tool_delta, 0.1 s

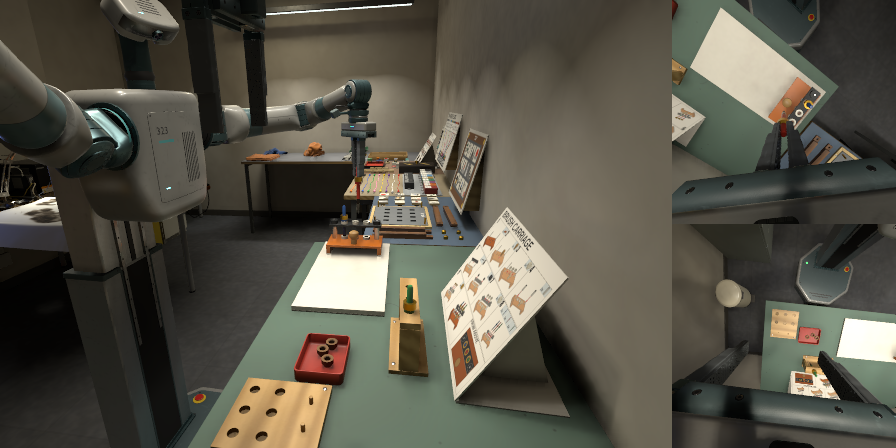R -132 16 523, 0 100 0, 20 0 98, 128. L 70 219 1252, 0 100 0, -58 0 81, 11. Base. Camera 528, -1 30 95, 100 3 0

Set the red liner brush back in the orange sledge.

R500500500500500500500 L476547518499500500489 B500500500
